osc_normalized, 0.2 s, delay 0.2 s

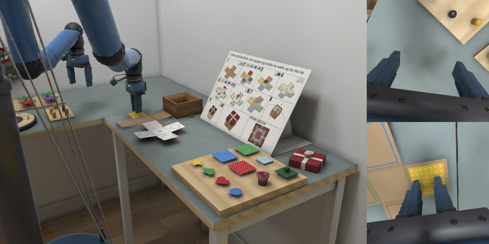R 473 122 29, 0 0 -100, 25 97 0, 25. L 361 373 128, 0 0 -100, -25 97 0, 94. Base. Camera -368 -1041 533, 64 67 -37, 71 -70 -3

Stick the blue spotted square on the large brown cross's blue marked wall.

[-0.005, -0.219, 0.153, 0.003, -0.004, 0.001, -0.55, 0.000, 0.000, 0.000, 0.000, 0.000, 0.000, -1.00, 0.000, 0.000, 0.000]
